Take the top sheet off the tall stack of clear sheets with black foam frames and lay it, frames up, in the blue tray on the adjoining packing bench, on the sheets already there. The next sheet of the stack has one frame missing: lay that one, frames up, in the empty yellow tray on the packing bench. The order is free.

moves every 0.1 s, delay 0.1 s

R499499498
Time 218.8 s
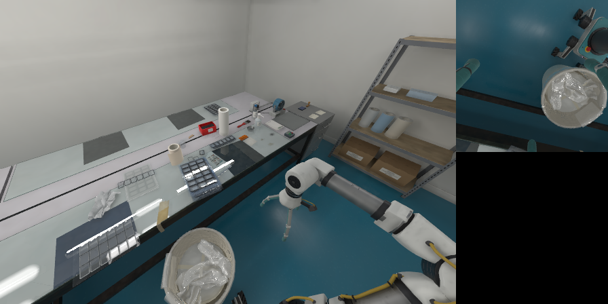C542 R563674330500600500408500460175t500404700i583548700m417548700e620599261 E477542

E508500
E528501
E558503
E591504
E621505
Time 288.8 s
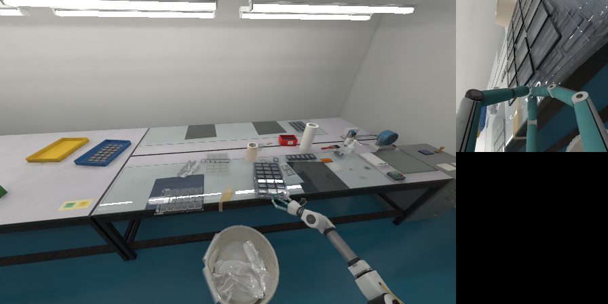C535 R580711419454537581498591458003t500490700i506502700m494504700e641689275 E455535

Rt500516494i484491492m517489491
hold
hold
hold
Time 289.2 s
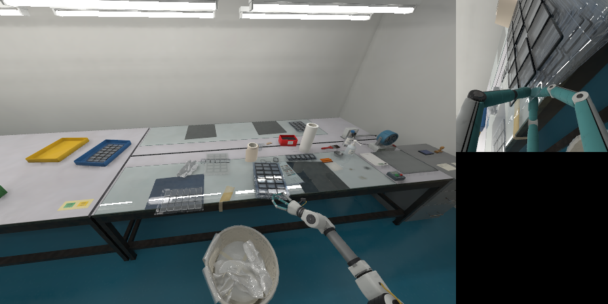C535 R580711420454537581498591458000t500493699i504502699m496504699e641689275 E455535

hold
hold
R500499499
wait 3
R499492499
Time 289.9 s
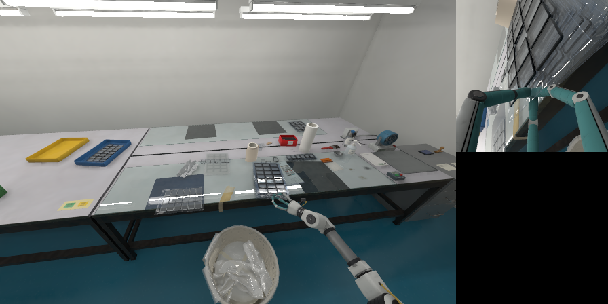C535 R580712420454537581498591458000t500493699i504502699m496505699e641690275 E455535

R499485499
R499475499
R500468501500500501500
R500459505
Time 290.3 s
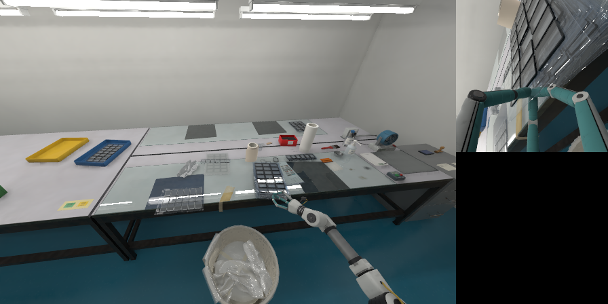C535 R580707420454537581498591458000t500493698i504502699m496504699e641688275 E455535

R501454509
R500446514
R500441516
R500437518e489485530
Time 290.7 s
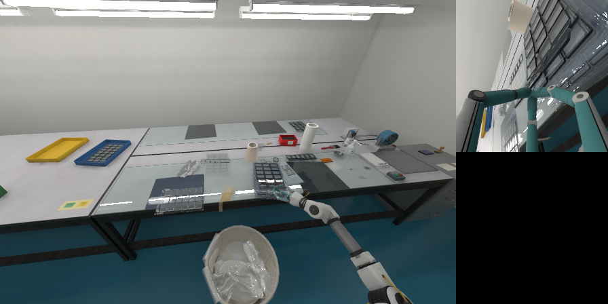C535 R581693423454537581497591458000t500494698i504502698m496503699e641683279 E455535

R501436519e487485532
R501437518
R501439515
R500442511
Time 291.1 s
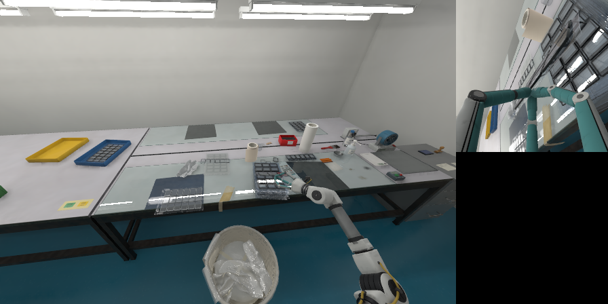C535 R581673430454537581497590457000t500494699i504502698m496503699e638677289 E455535

R500444508
R500446504
R500447501
R499450493
